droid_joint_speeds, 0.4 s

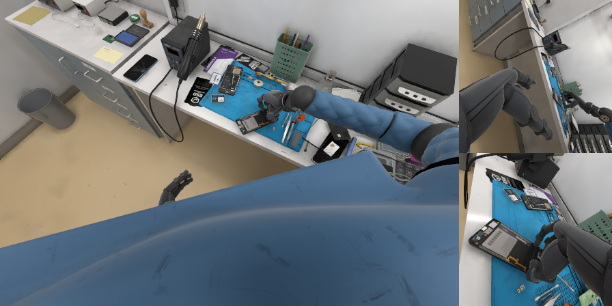R joints 26 50 -50 104 23 -53 47, 482 -270 775, 0 1 -100, 99 12 0, 18, tips 17 23 107, 26 70 109, 6 44 75, -13 40 67. L joints -21 33 -40 100 20 21 99, 266 69 787, 24 -97 8, -91 -19 37, 96, tips 17 13 122, 29 -106 124, 6 -107 125, -18 -107 121. Torso joints 391. Head -15 66. Camera 104 -16 1371, 39 -10 -91, -26 -97 0

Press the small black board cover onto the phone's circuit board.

[0.02, 0.03, 0.02, 0.06, 0.04, -0.05, 0.00, 0.81, 0.000, 0.000, 0.000, 0.000, 0.000, 0.000, 0.000, 0.000, 0.000, 0.000, 0.000, 0.000, 0.00, 0.00, 0.00, 0.00, 0.00, 0.00, 0.00, 0.00, 0.000, 0.000, 0.000, 0.000, 0.000, 0.000, 0.000, 0.000, 0.000, 0.000, 0.000, 0.000, 0.000, 0.00, 0.00]
